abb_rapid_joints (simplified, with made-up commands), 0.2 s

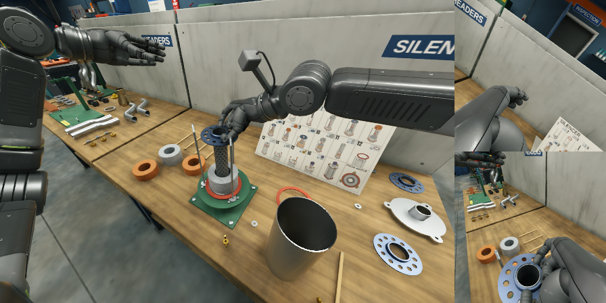R joints 124 21 -99 94 103 -36 67, 502 132 275, -26 60 -76, 91 40 0, 23, tips 16 21 107, 16 77 108, 5 40 64, -10 37 59, -21 38 54. L joints 86 56 -23 88 87 -71 69, 590 314 447, 32 -89 -34, -94 -34 0, 96, tips 15 16 121, 21 -110 122, 4 -110 123, -12 -111 119, -28 -109 99. Torso joints 176. Base. Head 14 30. Camera 170 24 507, 74 20 -64, 23 -97 -4
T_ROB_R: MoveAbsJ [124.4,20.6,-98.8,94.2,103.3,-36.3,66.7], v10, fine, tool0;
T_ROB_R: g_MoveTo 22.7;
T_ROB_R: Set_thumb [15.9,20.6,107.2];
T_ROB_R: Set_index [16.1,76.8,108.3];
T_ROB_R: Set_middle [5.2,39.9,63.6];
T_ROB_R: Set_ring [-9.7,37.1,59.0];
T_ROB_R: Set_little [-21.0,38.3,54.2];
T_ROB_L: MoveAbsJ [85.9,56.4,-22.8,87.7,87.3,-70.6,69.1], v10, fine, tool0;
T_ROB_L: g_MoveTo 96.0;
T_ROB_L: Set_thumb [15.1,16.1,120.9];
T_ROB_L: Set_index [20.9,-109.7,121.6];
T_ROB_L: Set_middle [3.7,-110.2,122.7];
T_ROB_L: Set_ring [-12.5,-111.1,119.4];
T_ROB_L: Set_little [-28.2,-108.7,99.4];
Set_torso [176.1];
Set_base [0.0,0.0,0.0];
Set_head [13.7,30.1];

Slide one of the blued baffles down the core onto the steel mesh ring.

T_ROB_R: MoveAbsJ [123.9,20.8,-99.4,94.9,102.1,-35.4,67.5], v40, fine, tool0;
T_ROB_R: g_MoveTo 7.7;
T_ROB_R: Set_thumb [17.7,34.9,101.9];
T_ROB_R: Set_index [17.7,64.8,103.7];
T_ROB_R: Set_middle [5.2,40.4,63.9];
T_ROB_R: Set_ring [-10.0,37.4,59.0];
T_ROB_R: Set_little [-20.2,38.3,54.2];
T_ROB_L: Set_thumb [15.1,16.2,120.9];
T_ROB_L: Set_index [21.0,-110.4,121.5];
T_ROB_L: Set_middle [3.6,-110.0,122.7];
T_ROB_L: Set_ring [-12.3,-111.7,118.9];
T_ROB_L: Set_little [-28.1,-108.8,99.3];
Set_base [0.1,0.0,0.0];
